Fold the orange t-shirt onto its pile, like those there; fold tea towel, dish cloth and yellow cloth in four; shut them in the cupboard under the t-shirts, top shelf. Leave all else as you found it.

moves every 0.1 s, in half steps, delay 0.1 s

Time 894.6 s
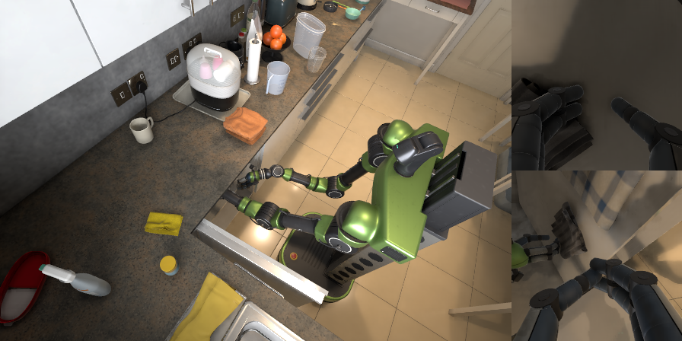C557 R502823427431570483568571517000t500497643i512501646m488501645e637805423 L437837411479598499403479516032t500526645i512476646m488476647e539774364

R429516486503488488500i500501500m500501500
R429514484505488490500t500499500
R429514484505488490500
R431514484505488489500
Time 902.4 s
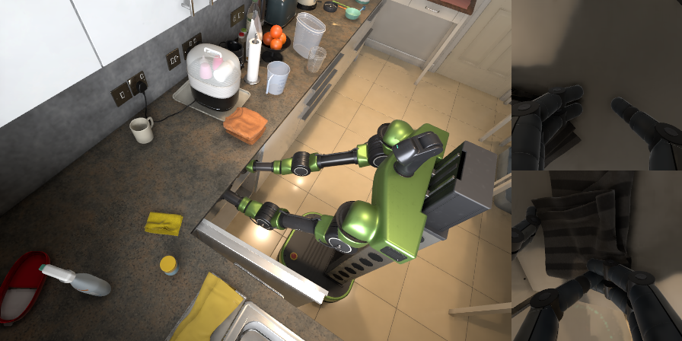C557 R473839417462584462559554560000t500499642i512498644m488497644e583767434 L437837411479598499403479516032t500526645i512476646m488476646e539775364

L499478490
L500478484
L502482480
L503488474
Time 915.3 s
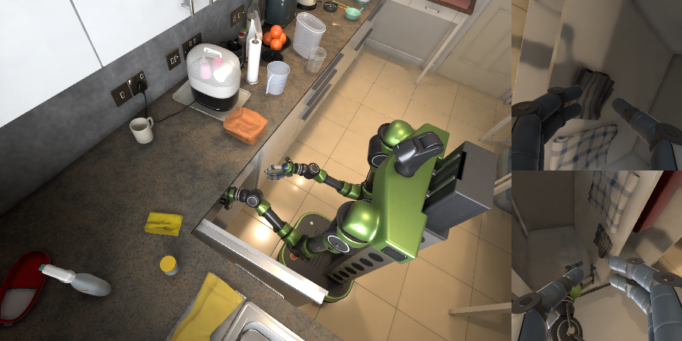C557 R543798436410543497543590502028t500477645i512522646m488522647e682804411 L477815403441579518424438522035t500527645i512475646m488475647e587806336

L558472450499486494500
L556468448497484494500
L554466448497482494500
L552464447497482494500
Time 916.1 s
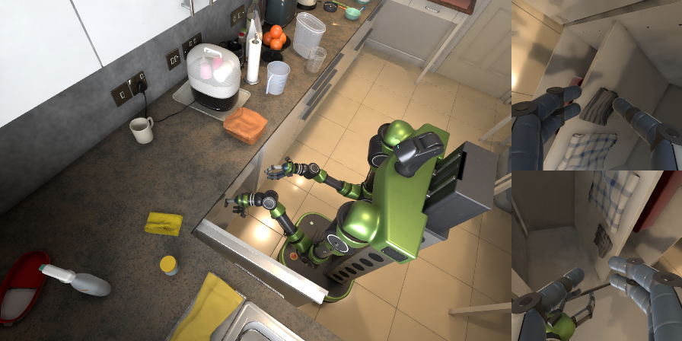C557 R543798436410543497543590502028t500477645i512522646m488522647e682804412 L495803385445583505417445507036t500527645i512474646m488474647e596807329

L527456453499468490500
L523456456499468488500
L517458460501468488500
L514460463501468490500
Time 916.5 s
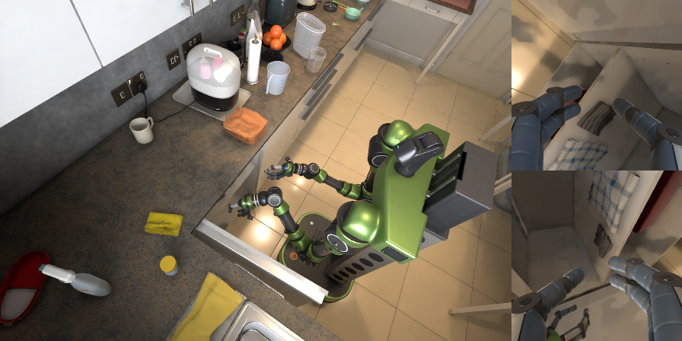C557 R543798436410543497543590502028t500477645i512522646m488522647e682804412 L501796376450587495414450492036t500527645i512474646m488474647e594807332

L509468471503474492500
L506476479503480494500
hold
L503494494
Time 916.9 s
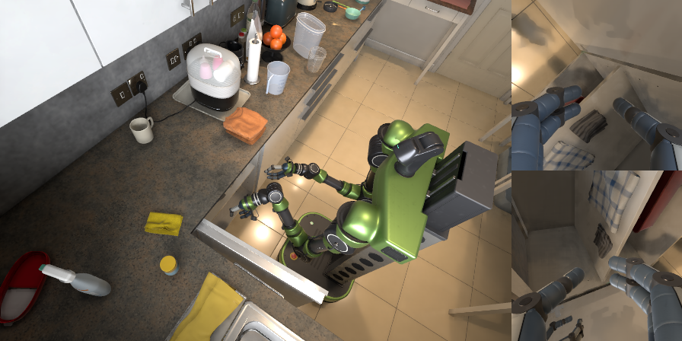C557 R543798436410543497543590502028t500477645i512522646m488522647e682804412 L503790370456589489414455477036t500527645i512474646m488474647e588806337

hold
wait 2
R500496498 L502496500
R500490498e500492500 L502490500e498490502
R500480498e500480500 L500480500e498480502
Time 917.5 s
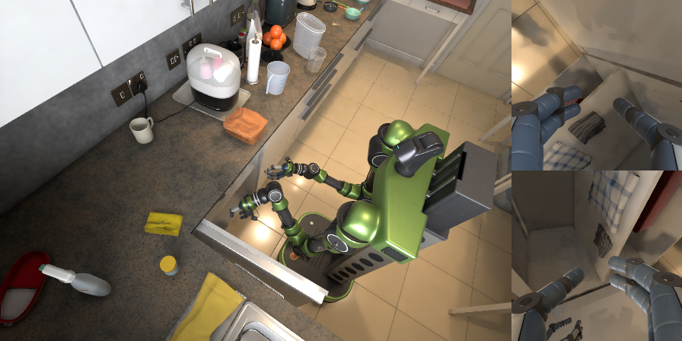C557 R543798436410543497543590502028t500477645i512522646m488522647e682804412 L503789370457590488414456475036t500527645i512474646m488474647e588806337

R502468500e500468500 L500468500e500468500
R502458500e500458500 L500458498e500458500
R502448500e500452500 L502448498e498452502
R502438498e498450500 L502440498e493448505
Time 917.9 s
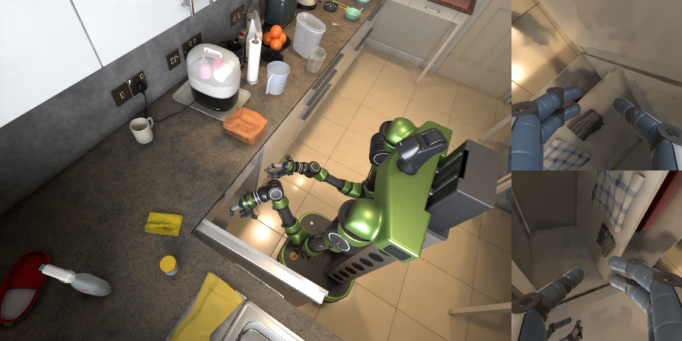C557 R543793436410543497543590502028t500477645i512522646m488522647e682799412 L503785370457590488414456475036t500527645i512474646m488474647e587801338

R500438498e498450500 L502440500e493448507
R500444500e498450500 L502444500e496448504
R500448500e500450500 L502448500e498448502
R502450500e500450500 L500448498e500450500
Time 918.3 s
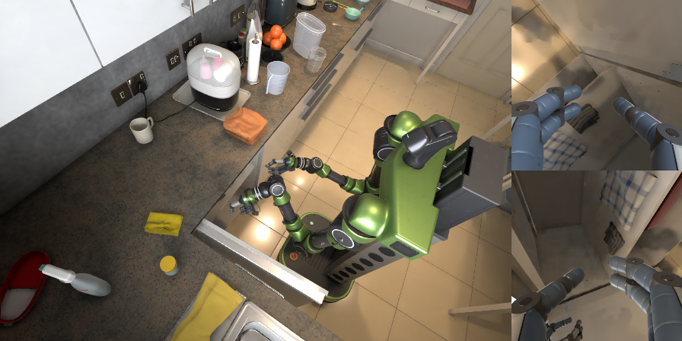C557 R543782436410543497543590502028t500477645i512522646m488522647e681791412 L503774370457590488414456475036t500527645i512474646m488474647e587792338

R502448498e500450500 L500448498e498450502
R502450498e500450500 L500450498e500450500
R502448498e500450500 L502448498e500450502
R500450500e500450500 L502450498e500450500
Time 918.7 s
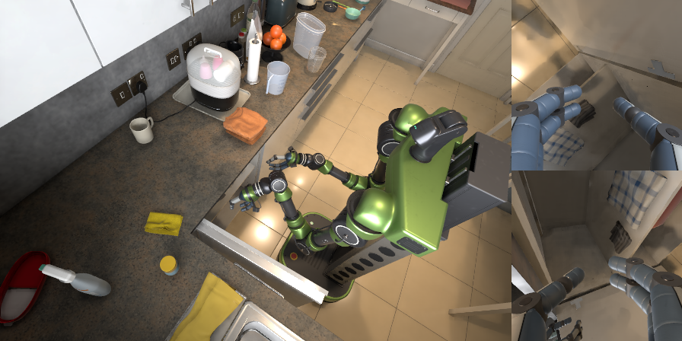C557 R543773436410543497543590502028t500477645i512522646m488522647e681782412 L503765370457590488414456475036t500527645i512474646m488474647e586783338

R500450500e500450500 L502452500e500450500
R500448500e500450500 L502450500e500450500
R502450498e500450500 L502450500e500450500
R502448498e500450500 L502448498e498450502
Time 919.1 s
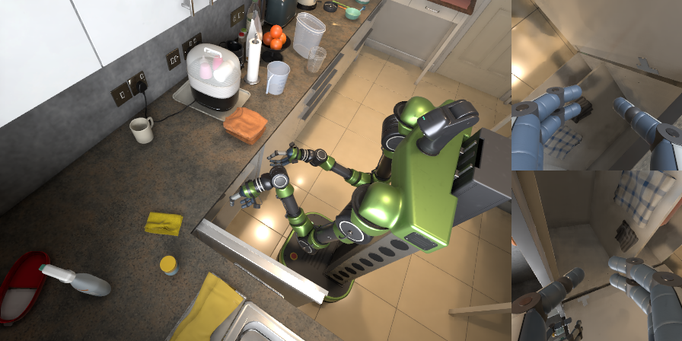C557 R543765436410543497543590502028t500477645i512522646m488522647e681773412 L503757370457590488414456475036t500527645i512474646m488474647e587774338

R502452498e500450500 L502450498e500450500
R502450500e500450500 L500450498e500450500
R502450500e500450500 L500450498e500450500
R502450500e500450500 L502450500e500450500
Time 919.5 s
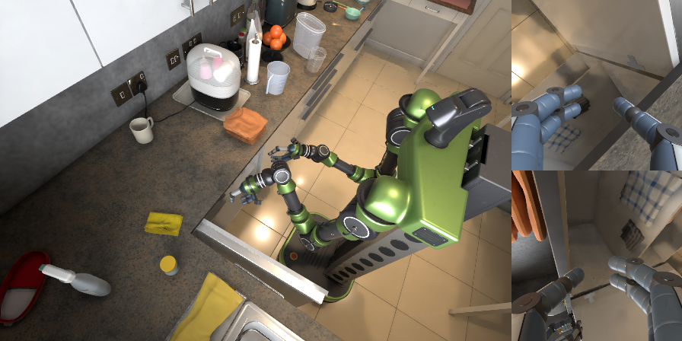C557 R543756436410543497543590502028t500477645i512522646m488522647e681764412 L503748370457590488414456475036t500527645i512474646m488474647e587765338

R500448498e500450500 L502450500e500450502
R500448498e500450500 L502450500e500450502
R500448498e500450500 L502448498e498450502
R502450500e500450500 L502450498e500450500
